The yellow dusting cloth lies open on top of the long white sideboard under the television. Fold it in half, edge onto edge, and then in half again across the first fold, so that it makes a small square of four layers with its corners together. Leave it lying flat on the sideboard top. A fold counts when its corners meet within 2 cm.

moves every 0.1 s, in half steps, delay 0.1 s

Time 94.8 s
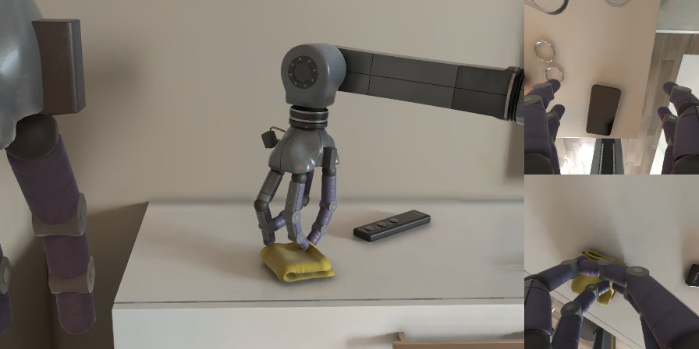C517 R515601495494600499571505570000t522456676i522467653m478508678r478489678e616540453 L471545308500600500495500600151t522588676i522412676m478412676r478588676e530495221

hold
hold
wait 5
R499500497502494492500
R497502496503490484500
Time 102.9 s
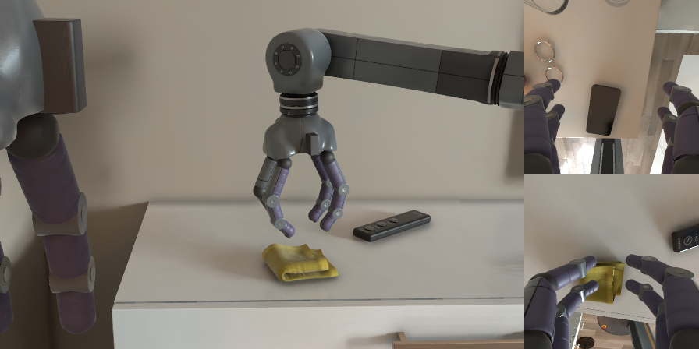C517 R517597498505600501594494534043t522468676i522531676m478532676r478468676e610535455 L471545308500600500495500600151t522588676i522412676m478412676r478588676e530495221

R512502475501514498500t500503499i500496499m500495499r500504499
R519504465502520496500t500512496i500482495m500482495r500517495
R522506459502524496500t500504500i500496500m500495500r500504500
R520512463502524496500t500502501
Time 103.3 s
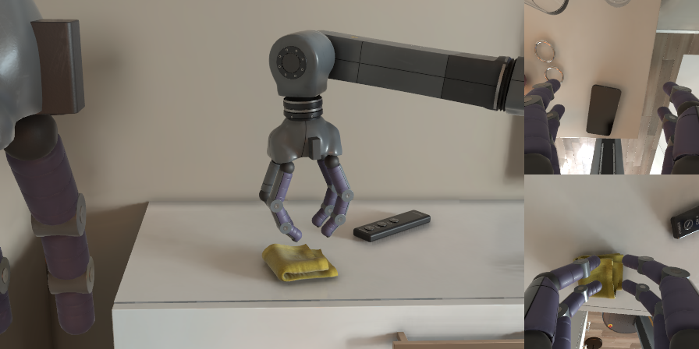C517 R519597493507600501597493524028t522476675i522523674m478523675r478476674e613538453 L471545308500600500495500600151t522588676i522412676m478412676r478588676e530495221

R515518469502520496500t500498501i500501501m500501501r500499501
R509522480t500510497i500484495m500484495r500516495
R504526491498502499500t500501501i500500501m500501501r500501501
R501528498t500504499i500495499m500494499r500505499
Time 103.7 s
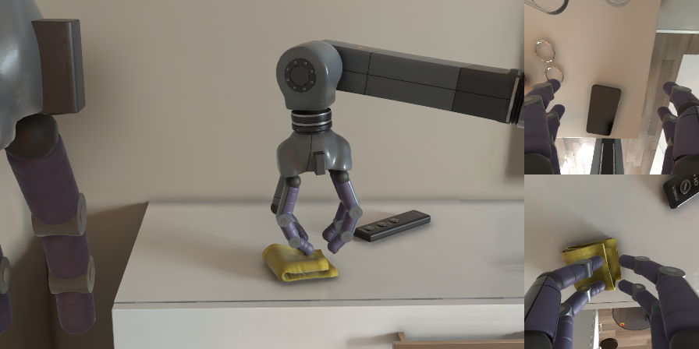C517 R523601487509600502599491510017t522480675i522517674m478517674r478482674e617542452 L471545308500600500495500600151t522588676i522412676m478412676r478588676e530495221

R500524500t500495502i500509503m500509503r500492503
R500512500
hold
Rt500497501r500496502
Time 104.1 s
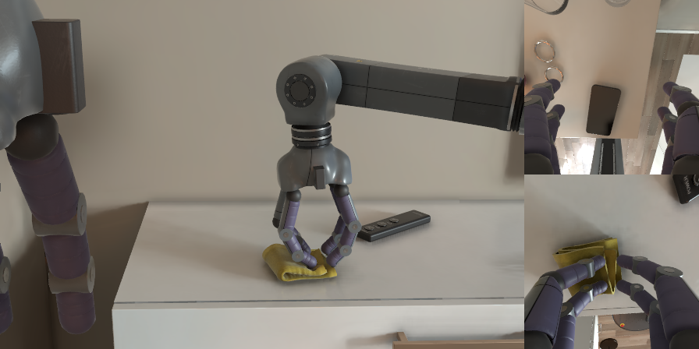C517 R523606486509600501599491510019t522481675i522519675m478519675r478482675e617542451 L471545308500600500495500600151t522588676i522412676m478412676r478588676e530495221

Rt500497501r500496501
Rt500502501i500496500m500496500r500502501
R500492500t500507497i500489496m500488496r500511496
R498482499501502503500t500516493i500477490m500476490r500523490
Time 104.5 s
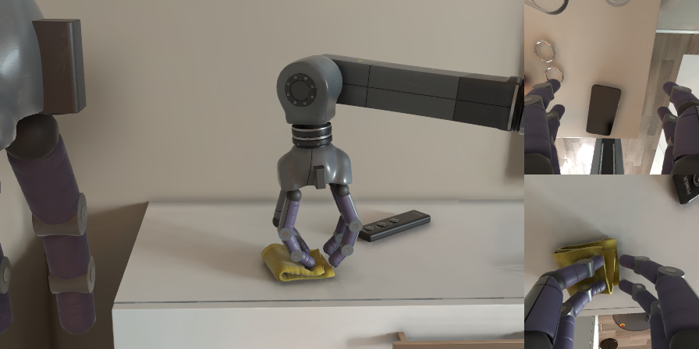C517 R523605486509600501599491510019t522481676i522519676m478519676r478481676e617542451 L471545308500600500495500600151t522588676i522412676m478412676r478588676e530495221

R494482499500504509500t500520491i500473487m500472487r500528487
R488486501498506514500t500511496i500485494m500485493r500516494
R486496502498506514500t500492505i500512506m500510505r500490505
R487506500500506513500
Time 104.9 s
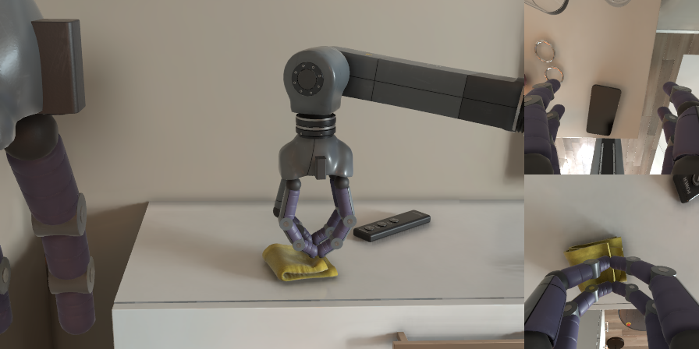C517 R521602487501600500600499507000t522491672i522506671m478507672r478493672e619544450 L471545308500600500495500600151t522588676i522412676m478412676r478588676e530495221

R494512499500504509500
R498514499
R500512500
Rm500501500
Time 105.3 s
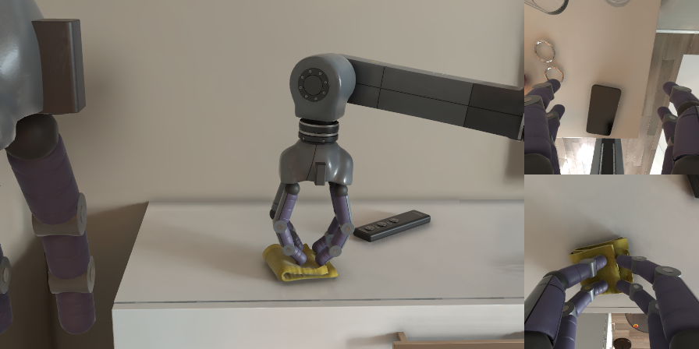C517 R519605486496600500600504505014t522484676i522517676m478516676r478484676e621547449 L471545308500600500495500600151t522588676i522412676m478412676r478588676e530495221

hold
hold
R498500499500500491500m500501500
R496500498500500476500t501499499m500502500
R497498501501500474500
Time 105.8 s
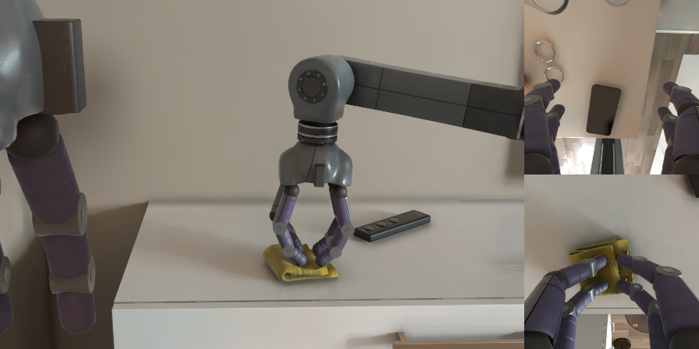C517 R519605487499600500600501505014t522483676i522517676m478516676r478483676e619546450 L471545308500600500495500600151t522588676i522412676m478412676r478588676e530495221

hold
Rm500500501
Rm500499500
Rr500499501
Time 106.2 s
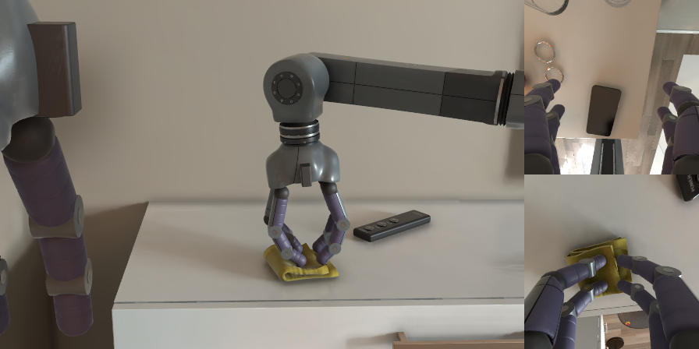C517 R519605487510599500599490505015t523483675i522517676m478518676r478483676e613540453 L470545308500600500495500600151t522588676i522412676m478412676r478588676e530495221

Rt499498501i500502500m500501500r500497501
R498500499501500494500t499496501i500503500m500503500r500495500
R498498499501500485500t499496501r500495500
R500498500t500496500r500495500
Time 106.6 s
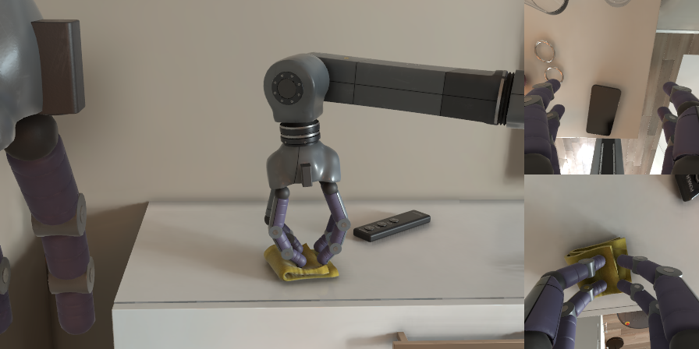C517 R519605487512599501599488505018t522481676i522518676m478518676r478482676e612539453 L471545308500600500495500600151t522588676i522412676m478412676r478588676e530495221

R504500500499500502500
R507504499499500517500
R507506499499500530500
R506506501501500527500t500502500i500496499m500496499r500504499
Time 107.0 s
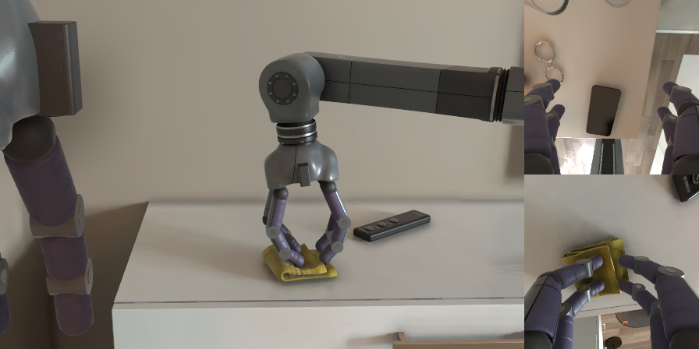C517 R520605487511599500599489505023t522478676i522520676m478520676r478478676e613540453 L470545308500600500495500600151t522588676i522412676m478412676r478588676e530495221

Rt500506498i500492497m500491497r500509497
R500500500t500509497i500487495m500487495r500514495
R500502500i500491497m500490497r500510497
Rt500502500i500497500m500497500r500503500
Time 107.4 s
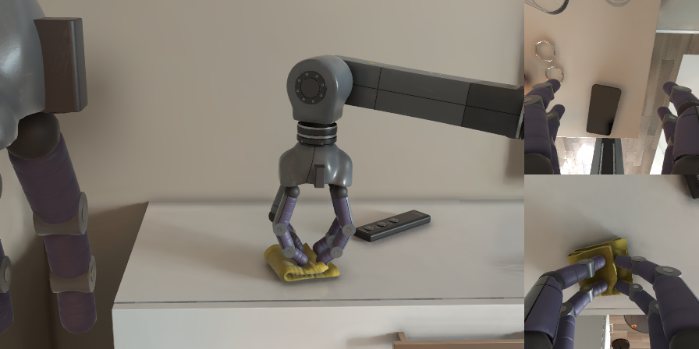C517 R520605487499600500600501505010t522483674i522513673m478512673r478485673e620546449 L471545308500600500495500600151t522588676i522412676m478412676r478588676e530495221

Rt500499501i500502502m500501501r500499501
Ri500504502m500502501r500498501
Rt500499501m500502501r500498501
R503500499t500499501i500503501m500503501r500497501
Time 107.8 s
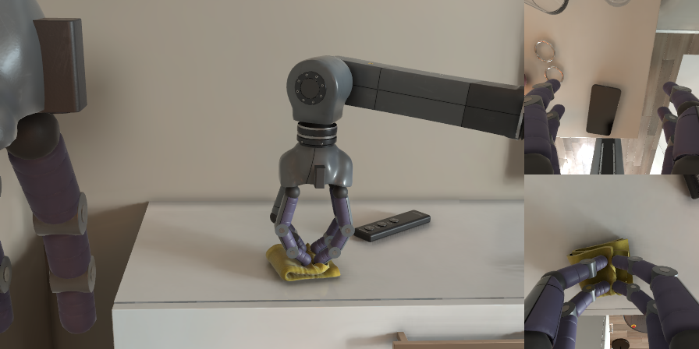C517 R520605487499600500600501505007t522485674i522511673m478510673r478487673e620546450 L471545308500600500495500600151t522588676i522412676m478412676r478588676e530495221

Rt500498501i500503501m500503501r500497501
Rm500502501r500497501
R500500500i500502501m500502501
Rr500498501
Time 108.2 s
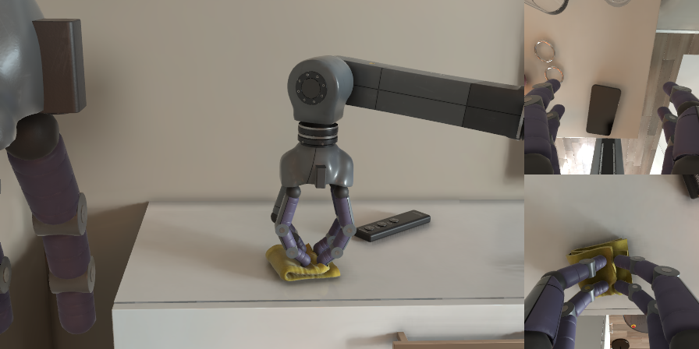C517 R521605487499600500600501505012t522483675i522514675m478514675r478485674e620546449 L471545308500600500495500600151t522588676i522412676m478412676r478588676e530495221

R498498499
R500490500t500497501i500503501m500503501r500497501
R500484500t500495501i500507501m500507501r500494501
R498480499t500494501i500508501m500509501r500493501
R495476497
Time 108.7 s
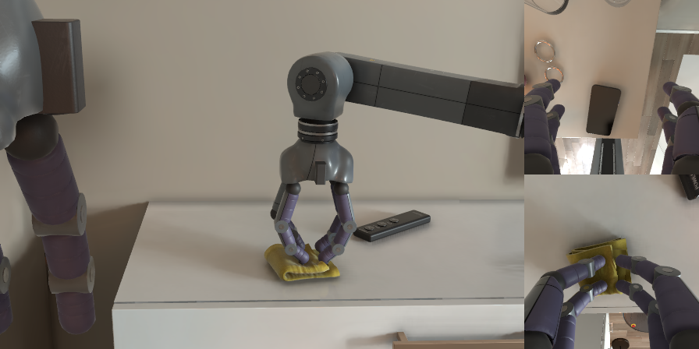C517 R520604487500600500600500505017t522481676i522517676m478517676r478482675e620546450 L471545308500600500495500600151t522588676i522412676m478412676r478588676e530495221

R492480498
R492486498
hold
hold
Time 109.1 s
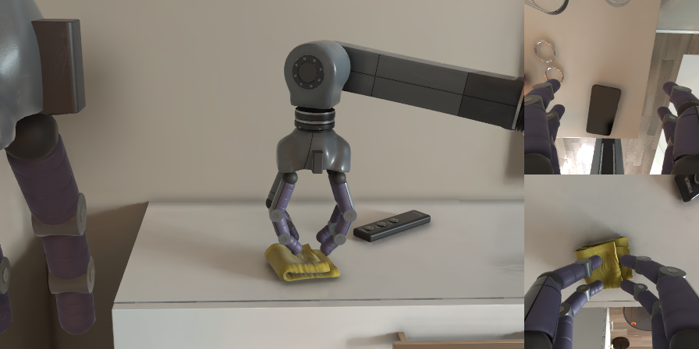C517 R519600486500600500600500505027t522477676i522523676m478524676r478477676e619544450 L471545308500600500495500600151t522588676i522412676m478412676r478588676e530495221

hold
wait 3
R498500499
hold
hold
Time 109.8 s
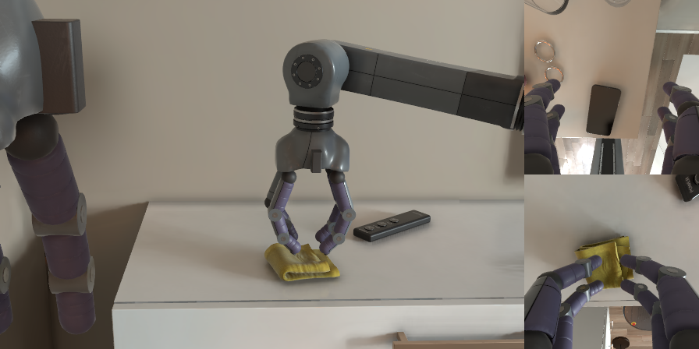C517 R519600486500600500600500505027t522477676i522523676m478524676r478477676e618544450 L471545308500600500495500600151t522588676i522412676m478412676r478588676e530495221

R503500499499500502500
R512504497
R524508496499500502500
R524514496501500503500
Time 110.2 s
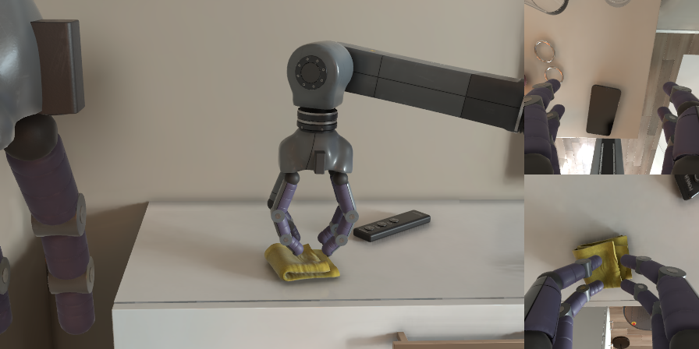C517 R520600486499600500600501505027t522477676i522523676m478524676r478477676e620545450 L470545308500600500495500600151t522588676i522412676m478412676r478588676e530495221

R517520497
R508520497
R503520499
R500512500
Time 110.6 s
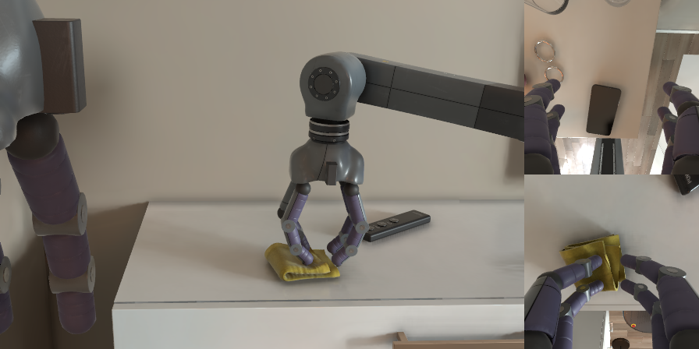C517 R523604485497600500600503505027t522477676i522523676m478524676r478477676e624548448 L471545308500600500495500600151t522588676i522412676m478412676r478588676e530495221

hold
R500500500
hold
Rt500505500i500495500m500495500r500504500
R498500499t500506500i500494500m500494500r500505500
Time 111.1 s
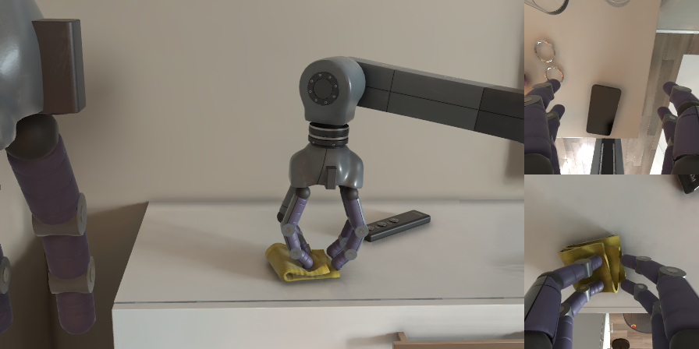C517 R523605485498600500600502505027t522477676i522523676m478524676r478477676e624548448 L471545308500600500495500600151t522588676i522412676m478412676r478588676e530495221

R496500500t500506500i500494500m500494500r500505500
R496500500t500506500i500494500m500494500r500505500
R496498500499500497500t500506500i500494500m500494500r500505500
Rt500506500i500494500m500494500r500505500
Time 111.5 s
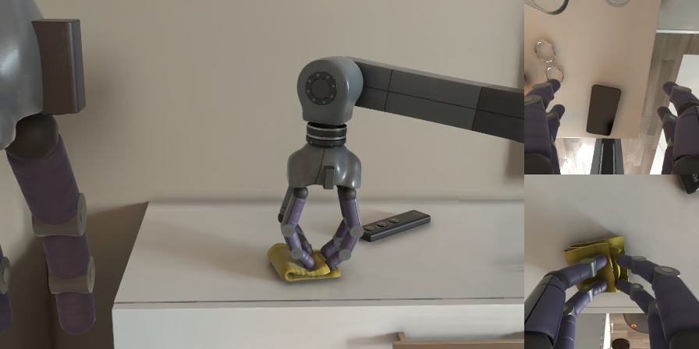C517 R523605485498600500600502505012t522485676i522516676m478516677r478482676e623548448 L471545308500600500495500600151t522588676i522412676m478412676r478588676e530495221

R496500498t500506500i500494500m500493500r500505500
R496500498t500506500i500494500m500494500r500505500
R496500500501500498500t500507499i500493499m500493499r500506499
R496500500t500507499i500492499m500493499r500506500
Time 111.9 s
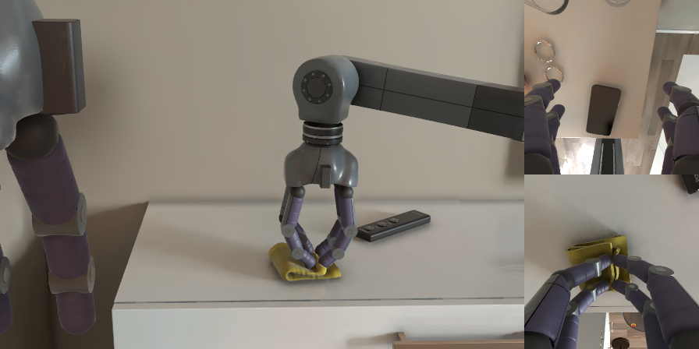C517 R522605485499600500600501505001t522491677i522511677m478509677r478487676e622547449 L471545308500600500495500600151t522588676i522412676m478412676r478588676e530495221

Rt500503499i500496499m500493499r500506500
R498500499i500496498m500493499r500507499
Rt500505498i500493497m500494498r500505498
Rt500515494i500478490m500480490r500519491
Rt500524487i500465480m500466479r500533481
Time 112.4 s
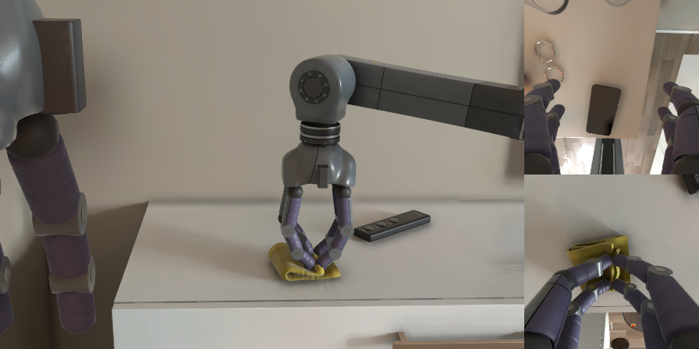C517 R521605485500600500600500505000t522493677i522511678m478508678r478489678e621547449 L471545308500600500495500600151t522588676i522412676m478412676r478588676e530495221

R496492498t500531482i500455471m500458471r500542473
R492480498t500530482
R486466498i500458472
R480460495i500459473
R472460493
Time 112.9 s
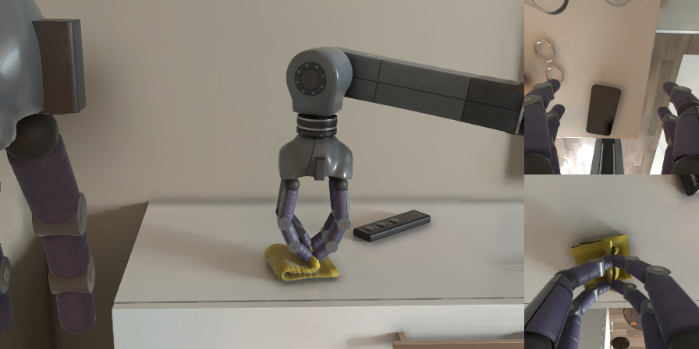C517 R519601485499600500600501505000t522495676i522508677m478507677r478490677e620545450 L471545308500600500495500600151t522588676i522412676m478412676r478588676e530495221

R467464495
R471472495
R479484497
R490492498
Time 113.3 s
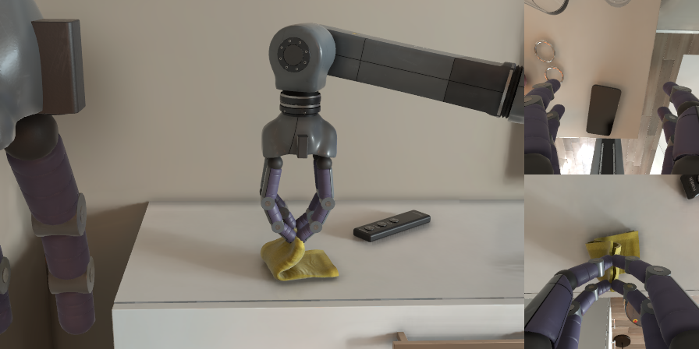C517 R513593484500600500600500505000t522495676i522508677m478507677r478490677e614541453 L470545308500600500495500600151t522588676i522412676m478412676r478588676e530495221

hold
hold
hold
R488496501
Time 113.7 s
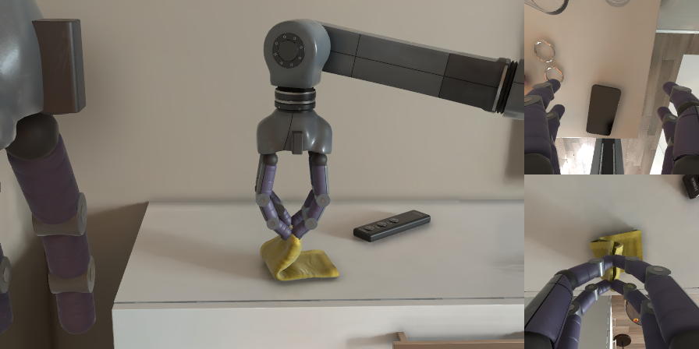C517 R512592484500600500600500505000t522495676i522508677m478507677r478490677e613540453 L471545308500600500495500600151t522588676i522412676m478412676r478588676e530495221

R472492502
R452490504499500497500
R440492505
R449498505500500496500
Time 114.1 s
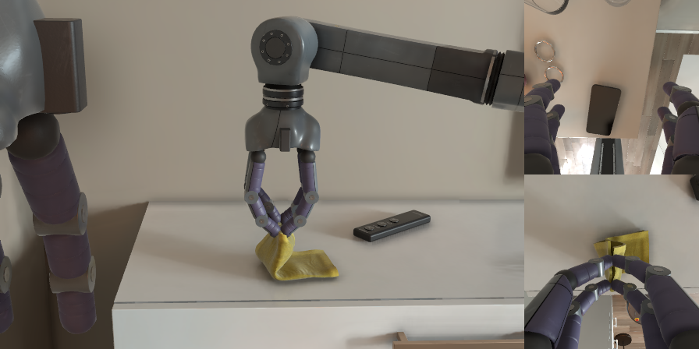C517 R506591484501600500600499505000t522495676i522508677m478507677r478490677e607535455 L471545308500600500495500600151t522588676i522412676m478412676r478588676e530495221

R464508505501500494500
R473512505501500494500
R477512507500500496500
R476510509500500496500
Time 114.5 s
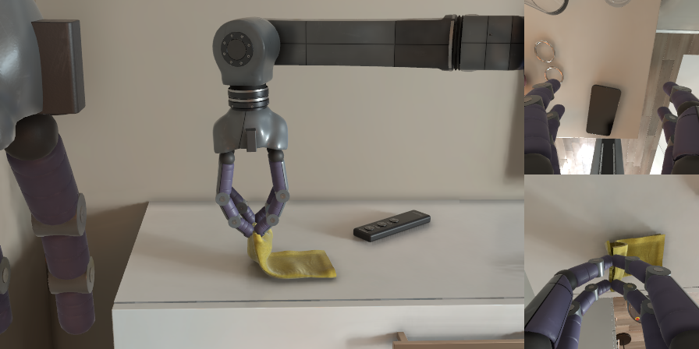C517 R497592485506600500600494505000t522495676i522508677m478507677r478490677e595519457 L471545308500600500495500600151t522588676i522412676m478412676r478588676e530495221

R473514509501500494500
R470520508501500494500e425432476
R468526507500500496500e425454471
R466530506500500496500e424476468
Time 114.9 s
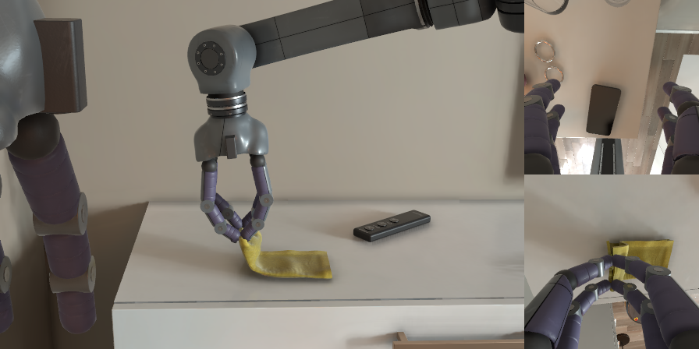C517 R491595487512599500599488505000t522495676i522508677m478507677r478490677e580500454 L471545308500600500495500600151t522588676i522412676m478412676r478588676e530495221

R465536508501500494500e418494463
R466536506501500494500e427506463
R474528503e448510473
R484518501501500498500
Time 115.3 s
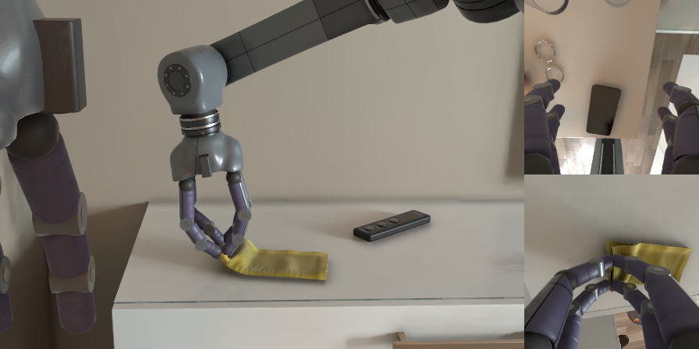C517 R484603489517599500598483505000t522495676i522508677m478507677r478490677e561498445 L471545308500600500495500600151t522588676i522412676m478412676r478588676e530494221

hold
hold
hold
hold
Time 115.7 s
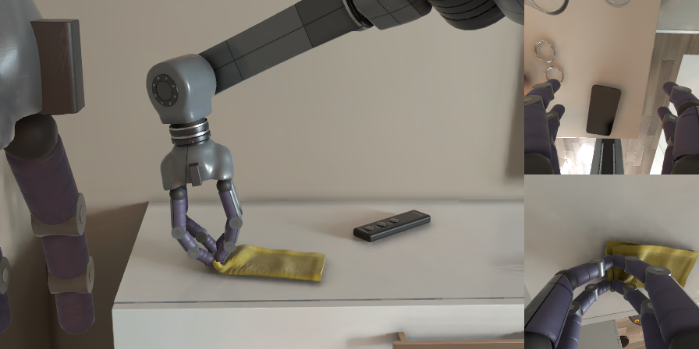C517 R482605489518598501598482505000t522495676i522508677m478507677r478490677e557499443 L471545308500600500495500600151t522588676i522412676m478412676r478588676e530495221

R498500499t500524485i500463476m500463476r500537477
R496498500t500508493i500482489m500483488r500519489
R494494499t500489499i500506497m500506497r500496497
R494492499t500483500i500515499m500515499r500488499
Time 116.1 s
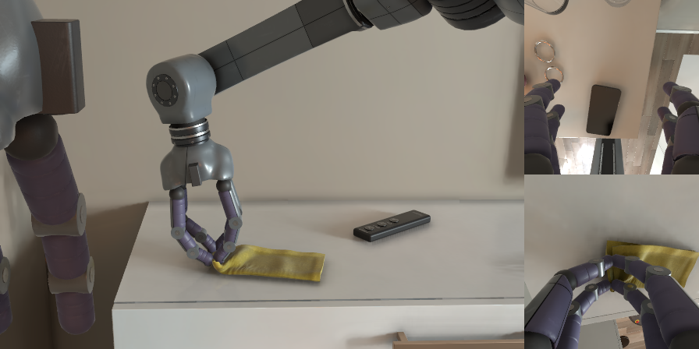C517 R481605489518598501598482505000t522494675i522507676m478508677r478490676e557500443 L471545308500600500495500600151t522588676i522412676m478412676r478588676e530495221

R496490500502506501500m500516501r500486501
R496486500502512501500i500511502m500512501
R496478500501520503500m500504501r500496501
R496470500501528503500
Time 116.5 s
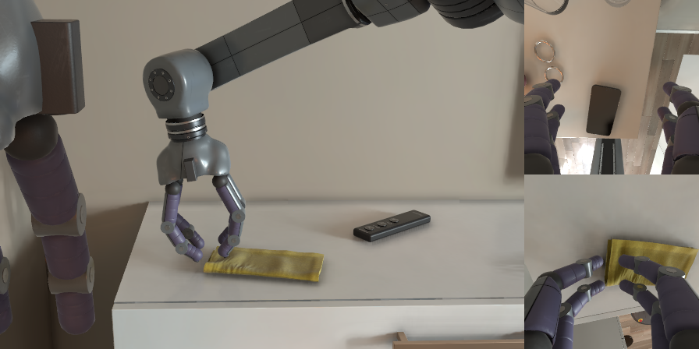C517 R480603489517598501598483500024t522478675i522521675m478523676r478478676e556499442 L471545308500600500495500600151t522588676i522412676m478412676r478588676e530495221

R499470502501534503500m500499500r500501500
R503474504501534503500
R509482504502534501500
R515488505502534501500
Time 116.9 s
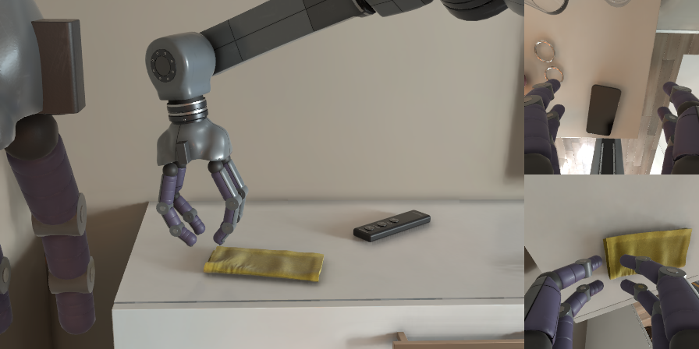C517 R480597489515599498596485476026t522477675i522522676m478523676r478477676e558497443 L471545308500600500495500600151t522588676i522412676m478412676r478588676e530495221

R521494508502534501500
R524498509501534503500
R525498508501534503500
R528500511504534502500
